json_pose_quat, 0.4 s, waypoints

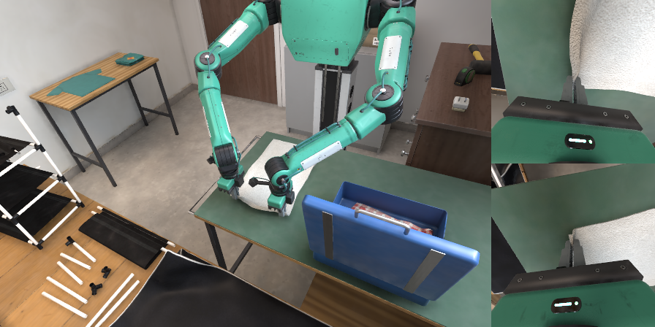R 688 -113 776, -6 0 -100, -100 -2 6, 4. L 684 85 775, -6 0 -100, -100 -6 6, 4. Base. Camera 1295 409 1610, -61 -45 -65, -51 85 -11
{"right": {"position": [0.688, -0.113, 0.776], "rotation": [0.020, 0.714, -0.699, -0.020], "gripper": 0.004}, "left": {"position": [0.684, 0.085, 0.775], "rotation": [0.020, 0.728, -0.684, -0.023], "gripper": 0.004}, "base": [0.000, 0.000, 0.000]}

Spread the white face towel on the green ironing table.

{"right": {"position": [0.672, -0.114, 0.808], "rotation": [0.012, 0.717, -0.697, -0.006], "gripper": 0.000}, "left": {"position": [0.670, 0.084, 0.807], "rotation": [0.007, 0.729, -0.685, -0.011], "gripper": 0.000}, "base": [0.000, 0.000, 0.001]}
